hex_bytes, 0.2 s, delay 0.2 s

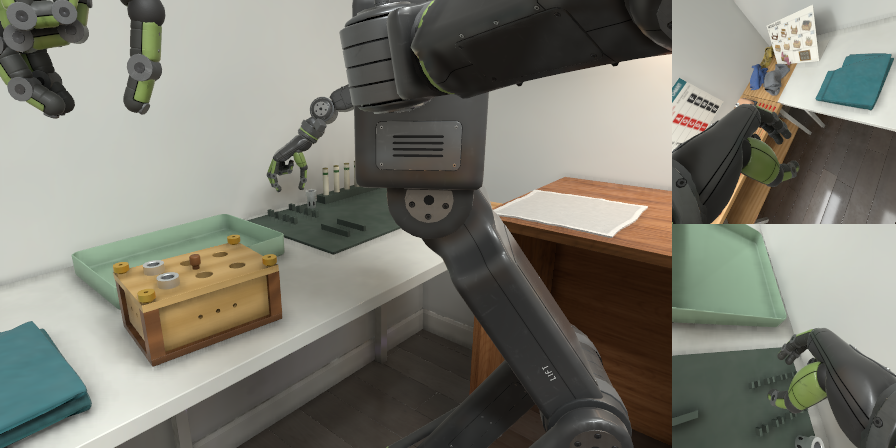R -136 316 1311, 1 100 -1, -100 1 -9, 46, tips 15 17 125, 24 77 125, 7 78 125, -10 40 66, -21 39 59. L -159 14 333, -1 100 0, 99 1 12, 34, tips 15 -22 125, 24 -71 125, 6 -71 125, -10 -40 66, -21 -39 59. Base. Camera 1192, -1 31 95, 100 3 0

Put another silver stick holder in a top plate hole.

5DD72B8617F980F88784A8008008008008008008008008008008008008008008008048017FE800800800A65800800800800800800800800800800800800800800800800800800
